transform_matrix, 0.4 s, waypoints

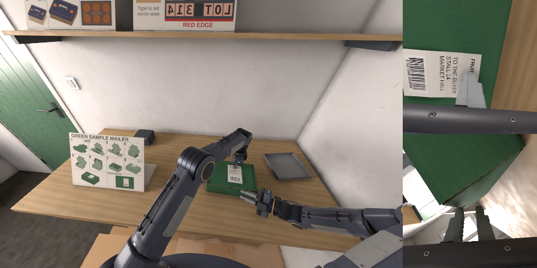R 418 -154 921, 45 87 -22, -50 3 -87, 17. L 570 -125 942, 4 0 -100, 100 -6 4, 0. Base. Camera 59 21 1557, 79 7 -61, 10 -100 1
right matrix: 0.744 -0.496 0.448 0.418 -0.500 0.032 0.866 -0.154 -0.444 -0.868 -0.224 0.921; gripper: 0.017
left matrix: 0.060 0.998 0.035 0.570 0.998 -0.060 -0.001 -0.125 0.001 0.035 -0.999 0.942; gripper: 0.000
base: 0.000 0.000 0.000

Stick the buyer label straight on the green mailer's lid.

right matrix: 0.742 -0.498 0.448 0.418 -0.501 0.032 0.865 -0.154 -0.445 -0.867 -0.225 0.921
left matrix: 0.060 0.998 0.033 0.564 0.998 -0.060 -0.006 -0.126 -0.004 0.033 -0.999 0.939; gripper: 0.001
